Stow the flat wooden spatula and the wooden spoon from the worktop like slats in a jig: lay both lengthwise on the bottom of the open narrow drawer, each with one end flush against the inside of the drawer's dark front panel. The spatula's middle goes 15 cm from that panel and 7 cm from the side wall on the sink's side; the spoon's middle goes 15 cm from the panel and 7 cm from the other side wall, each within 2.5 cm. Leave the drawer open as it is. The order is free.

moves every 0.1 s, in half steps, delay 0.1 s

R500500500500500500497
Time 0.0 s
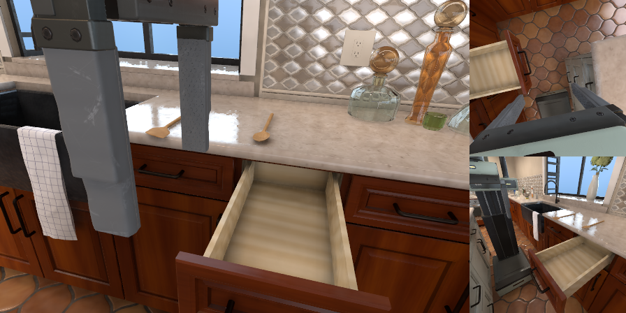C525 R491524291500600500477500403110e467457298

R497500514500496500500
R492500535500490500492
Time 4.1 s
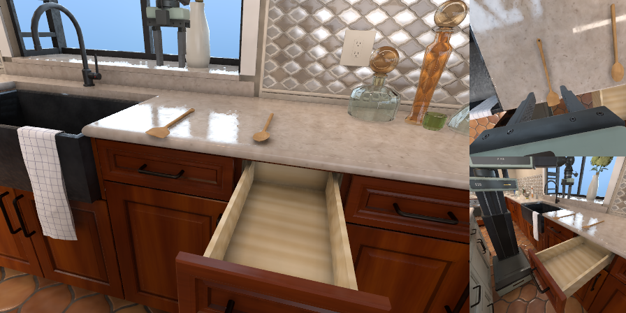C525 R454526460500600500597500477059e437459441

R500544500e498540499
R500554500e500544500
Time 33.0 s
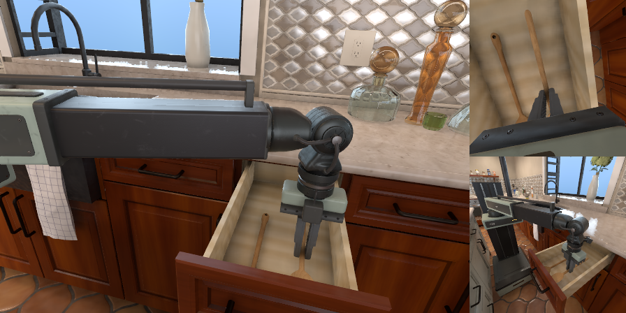C525 R541602353500600500597500477010e516534350

R499544502e498544499
R498530499e499532497
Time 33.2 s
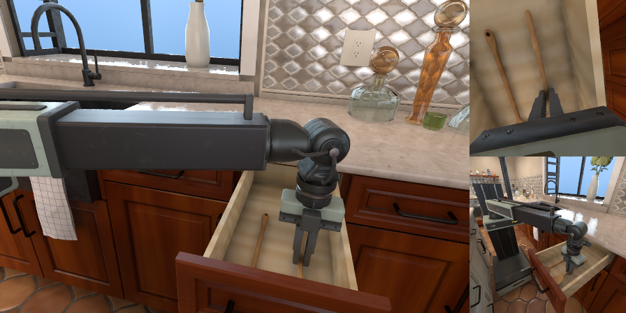C525 R540608353500600500597500477010e516541351

R498512499e499514497
R500500500
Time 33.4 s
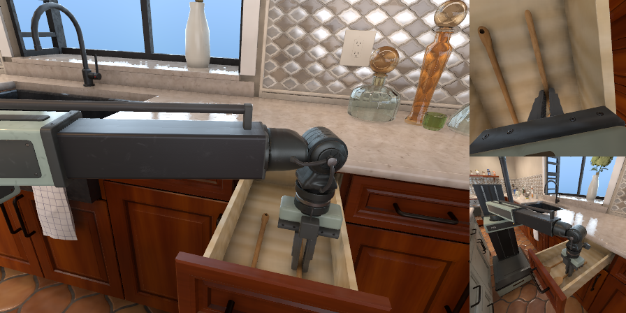C525 R540610353500600500597500477010e515543350

hold
hold
hold
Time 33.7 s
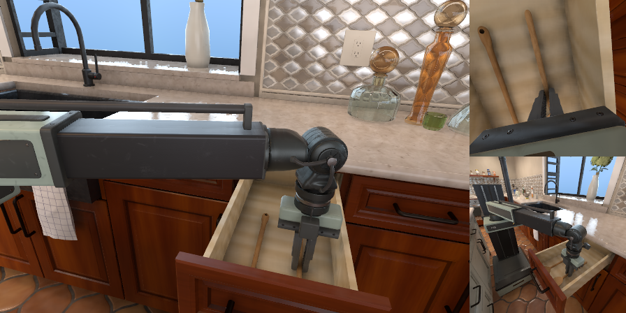C525 R540610353500600500597500477010e516543351

hold
R499500497
R499500496
R499500496
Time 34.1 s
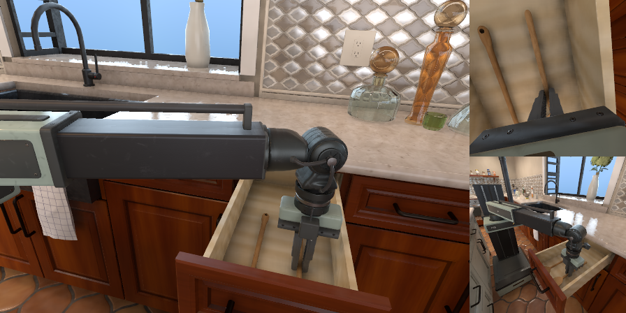C525 R540610353500600500597500477010e515543350

R498500495
R498500495
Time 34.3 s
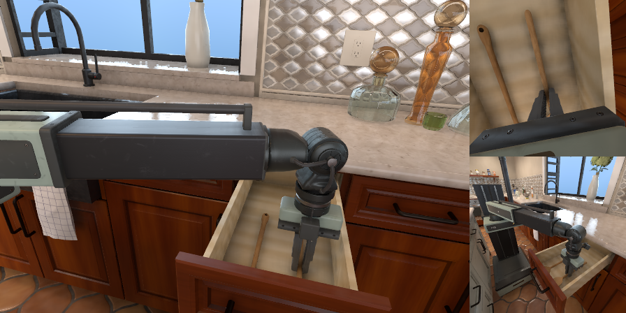C525 R540610352500600500597500477010e515543350

R499500496
R499500496
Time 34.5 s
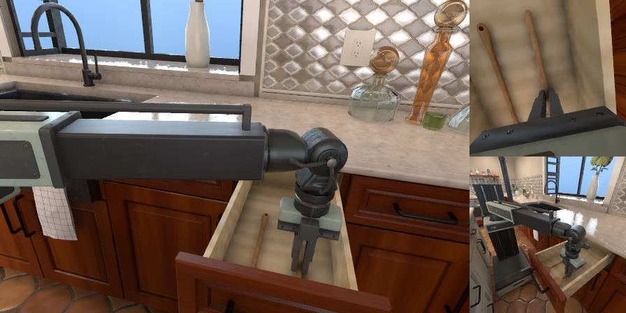C525 R540610352500600500597500477010e515543350

R498500495
R500500500
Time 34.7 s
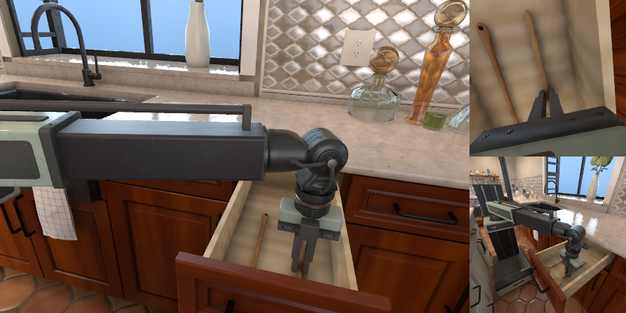C525 R540610352500600500597500477010e515543349

hold
hold
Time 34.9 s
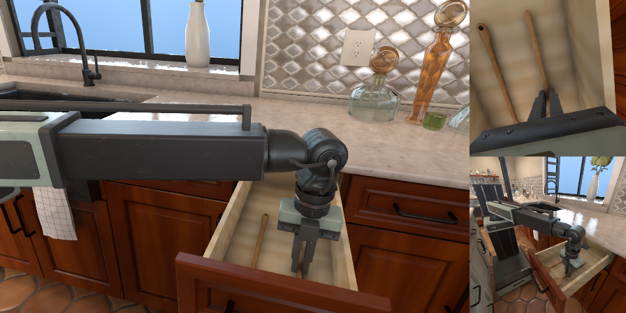C525 R540610352500600500597500477010e515543349

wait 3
R500500500502500501534
hold
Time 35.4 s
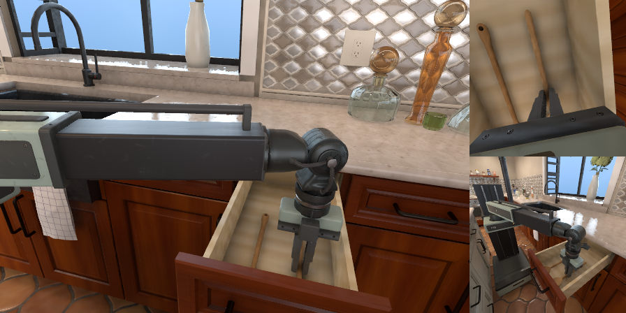C525 R540610352500600500597500477010e515543349

hold
hold
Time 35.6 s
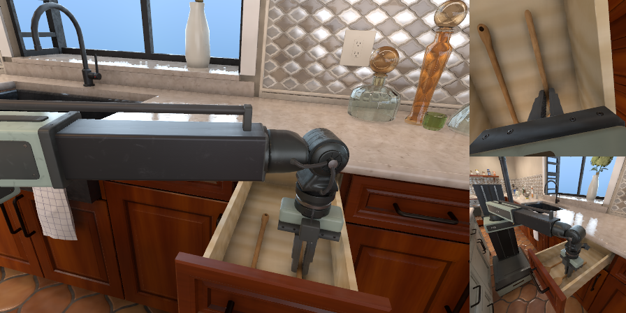C525 R540610352499600501597501477021e515543349

hold
hold
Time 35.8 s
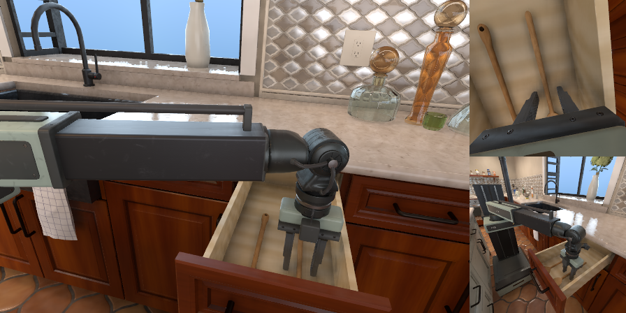C525 R540610352499600501597501477044e515543349

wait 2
R500498500
R500492500e497492501
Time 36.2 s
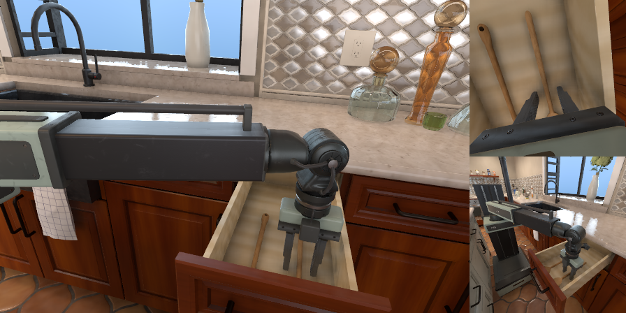C525 R540610352499600501597501477044e515543349

R500480500e497480501
R500466500e497466501
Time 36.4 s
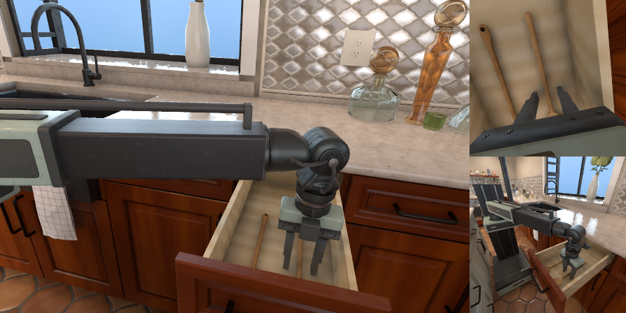C525 R540608352499600501597501477044e515541349

R500454500e497458501
R500444500e497456501
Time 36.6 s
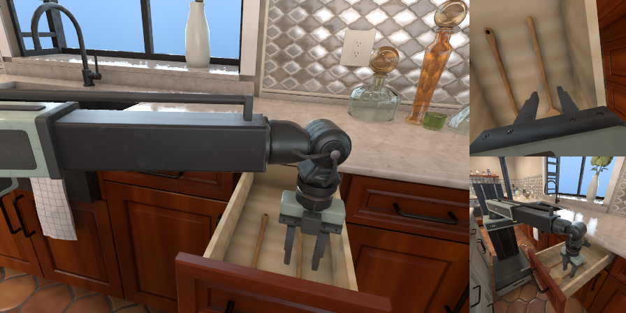C525 R540605352499600501597501477044e515539349

R500442500e497456501
R500442500e497456501
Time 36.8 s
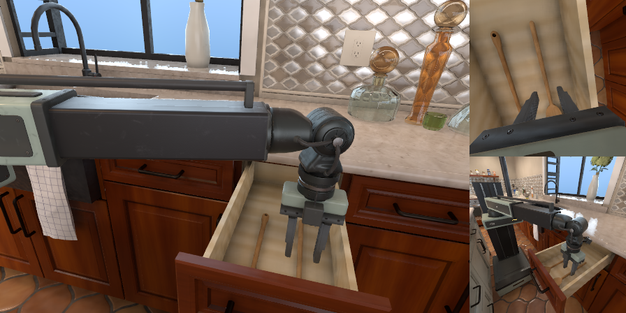C525 R540598352499600501597501477044e516531349

R500444500e497456501
R498442499e497456501
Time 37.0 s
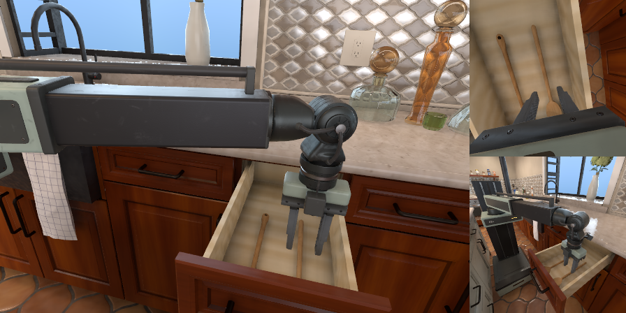C525 R540593352499600501597501477044e516526349

R498442499e497456501
R500442500e497456501
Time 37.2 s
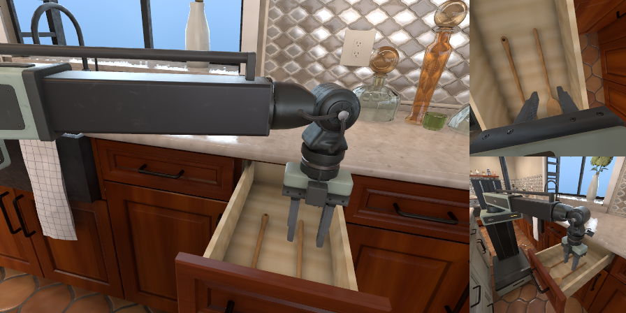C525 R540589352499600501597501477044e515524349

R500442500e499456502
R500444500e499456502
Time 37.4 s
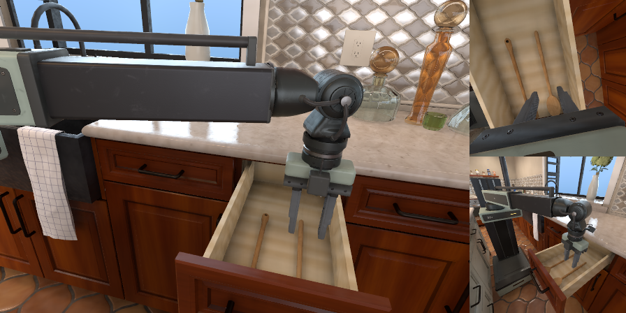C525 R540584352499600501597501477044e515519349

R500442500e499456502
R500446500e499456502
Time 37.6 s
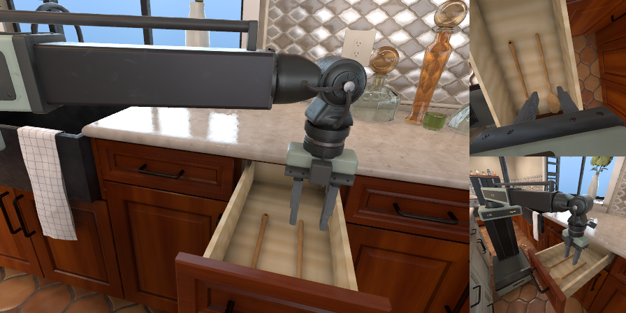C525 R540578352499600501597501477044e515511349

R500456500e497456501
R500472500e497472501
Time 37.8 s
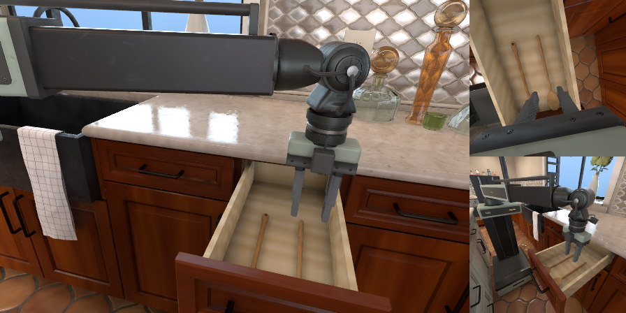C525 R540574352499600501597501477044e515509349

hold
hold
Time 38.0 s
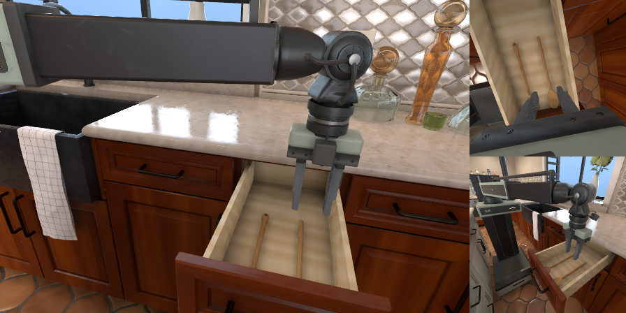C525 R540572352499600501597501477044e515505349

hold
hold
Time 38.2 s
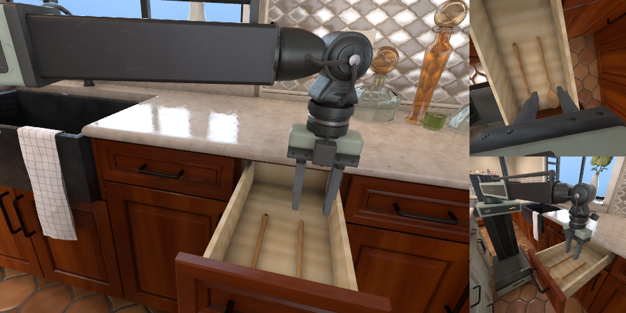C525 R540572352499600501597501477044e515505349

hold
hold
